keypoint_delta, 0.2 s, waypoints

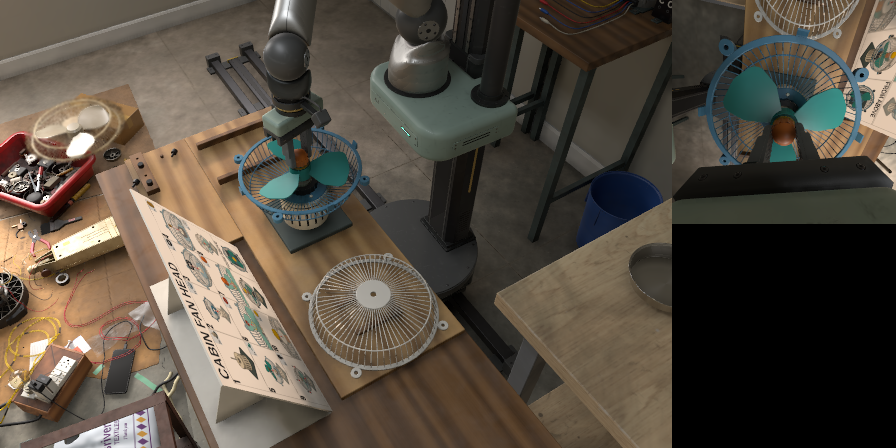R -107 782 856, 0 100 0, -71 0 -70, 31. Base. Camera 1797, -3 76 65, 100 4 0

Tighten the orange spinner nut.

R500500500483500471517500529 B500500500
